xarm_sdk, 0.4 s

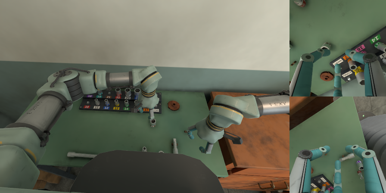R 324 -216 97, 0 0 -100, -55 84 0, 46, tips 0 -31 146, 27 15 146, -27 16 146. L 467 11 77, 1 0 -100, 14 99 0, 46, tips 0 31 147, 27 -15 147, -27 -16 146. Base. Camera 103 3 645, 63 4 -77, 6 -100 0
right.set_servo_cartesian([323.6, -216.3, 97.3, 180.0, 0.3, -146.6])
right.set_gripper_position(277)
right.move_thumb(0.0, -31.1, 146.4)
right.move_index(27.3, 15.3, 146.4)
right.move_middle(-26.7, 15.7, 146.5)
left.set_servo_cartesian([466.6, 10.7, 76.6, 179.8, 0.4, 171.9])
left.set_gripper_position(276)
left.move_thumb(0.0, 31.3, 146.6)
left.move_index(26.7, -15.3, 146.8)
left.move_middle(-27.0, -15.6, 146.4)
base.move(0.0, 0.0, 0.0)

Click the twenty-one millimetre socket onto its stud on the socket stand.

right.set_servo_cartesian([323.6, -216.2, 97.2, 180.0, 0.2, -146.6])
right.set_gripper_position(278)
right.move_thumb(0.0, -30.7, 145.8)
right.move_index(28.3, 15.8, 146.5)
right.move_middle(-27.0, 15.9, 146.6)
left.set_servo_cartesian([432.6, -17.8, 65.3, 180.3, 0.0, 165.4])
left.set_gripper_position(278)
left.move_thumb(0.0, 31.4, 146.5)
left.move_index(27.0, -15.4, 146.8)
left.move_middle(-26.4, -15.1, 146.3)
